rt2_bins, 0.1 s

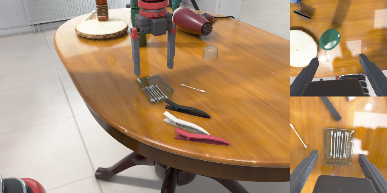R 619 -229 84, 0 0 -100, -100 3 0, 80. L 683 107 302, 0 0 -100, 0 -100 0, 80. Camera 342 -860 422, 31 79 -53, 92 -38 -3

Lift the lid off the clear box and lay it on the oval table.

0 128 128 128 128 128 128 0 128 128 128 128 128 128 0
